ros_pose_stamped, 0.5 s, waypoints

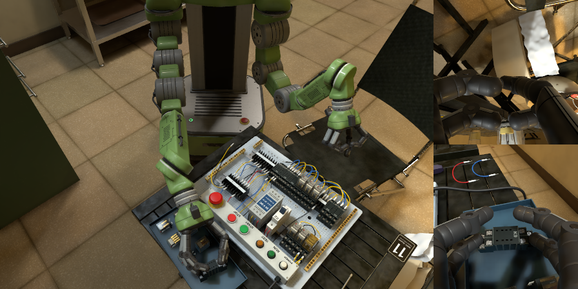R 919 7 48, 82 40 -42, 44 -90 0, 20, tips 18 -20 144, 18 16 143, -18 35 147, -18 -36 147. L 545 425 18, 48 23 -85, -33 94 7, 0, tips 0 0 147, 18 -11 108, -18 -11 108, -18 11 108. Camera 1179 31 787, -65 -2 -76, -3 100 0
right_pose: {position: {x: 0.9191, y: 0.0069, z: 0.0477}, orientation: {x: -0.821, y: -0.190, z: -0.525, w: 0.121}}
right_gripper: {position: 0.0199}
right_thumb: {thumb_x: 0.0184, thumb_y: -0.0201, thumb_z: 0.1435}
right_index: {index_x: 0.0184, index_y: 0.0158, index_z: 0.1427}
right_middle: {middle_x: -0.0184, middle_y: 0.0353, middle_z: 0.1470}
right_ring: {ring_x: -0.0184, ring_y: -0.0357, ring_z: 0.1472}
left_pose: {position: {x: 0.5446, y: 0.4251, z: 0.0175}, orientation: {x: -0.150, y: 0.949, z: 0.077, w: 0.266}}
left_gripper: {position: 0.0000}
left_thumb: {thumb_x: -0.0002, thumb_y: -0.0004, thumb_z: 0.1470}
left_index: {index_x: 0.0184, index_y: -0.0111, index_z: 0.1083}
left_middle: {middle_x: -0.0184, middle_y: -0.0113, middle_z: 0.1081}
left_ring: {ring_x: -0.0184, ring_y: 0.0113, ring_z: 0.1081}

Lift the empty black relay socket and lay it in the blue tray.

right_pose: {position: {x: 0.9193, y: 0.0073, z: 0.0473}, orientation: {x: -0.821, y: -0.190, z: -0.524, w: 0.121}}
right_gripper: {position: 0.0698}
right_thumb: {thumb_x: 0.0184, thumb_y: -0.0429, thumb_z: 0.1463}
right_index: {index_x: 0.0184, index_y: 0.0430, index_z: 0.1468}
right_middle: {middle_x: -0.0184, middle_y: 0.0435, middle_z: 0.1469}
right_ring: {ring_x: -0.0184, ring_y: -0.0437, ring_z: 0.1471}
left_pose: {position: {x: 0.5447, y: 0.4256, z: 0.0177}, orientation: {x: -0.150, y: 0.949, z: 0.077, w: 0.266}}
left_index: {index_x: 0.0184, index_y: -0.0115, index_z: 0.1086}
left_middle: {middle_x: -0.0184, middle_y: -0.0114, middle_z: 0.1080}
left_ring: {ring_x: -0.0184, ring_y: 0.0114, ring_z: 0.1080}
